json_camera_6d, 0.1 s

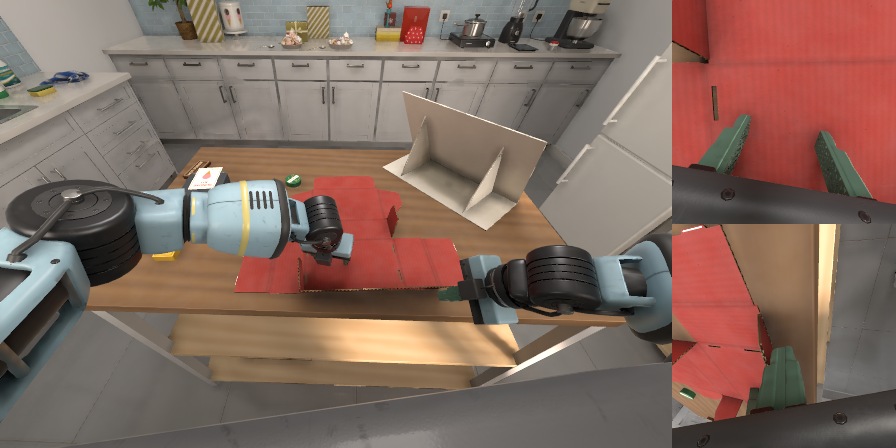R 227 148 512, -35 36 86, 5 93 -37, 0. L -12 87 635, 7 44 89, 98 16 -15, 66. Base. Head -7 46. Camera 534, 0 -69 -72
{"right": {"position": [0.227, 0.148, 0.512], "rotation": [0.935, 0.088, 0.345, 0.048, 0.929, -0.368], "gripper": 0.000}, "left": {"position": [-0.012, 0.087, 0.635], "rotation": [0.206, -0.883, 0.423, 0.976, 0.155, -0.152], "gripper": 0.066}, "base": [0.000, 0.000, 0.000], "head": [-0.115, 0.804]}

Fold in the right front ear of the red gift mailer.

{"right": {"position": [0.230, 0.152, 0.520], "rotation": [0.934, 0.108, 0.342, 0.031, 0.926, -0.375], "gripper": 0.000}, "left": {"position": [-0.013, 0.093, 0.641], "rotation": [0.206, -0.880, 0.427, 0.976, 0.155, -0.152], "gripper": 0.066}, "base": [0.000, 0.000, 0.000], "head": [-0.115, 0.803]}
